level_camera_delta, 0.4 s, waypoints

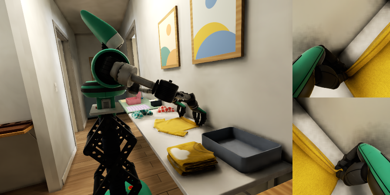R 340 383 991, -6 100 -6, 85 8 52, 0, tips 13 40 124, 21 51 126, 3 53 125, -13 51 122, -29 52 110. L 272 383 1203, -7 100 0, -100 -7 -4, 0, tips 16 -38 124, 22 -51 126, 3 -49 125, -13 -51 122, -29 -53 110. Base. Camera 408, -1 16 99, 100 9 0

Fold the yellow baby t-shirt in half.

R499498500500500500544t502477500i500525499m500522500r501522499l501524500 L500498499500500500543t499520500i498477499m501474501r500476500l501477499 B500500500
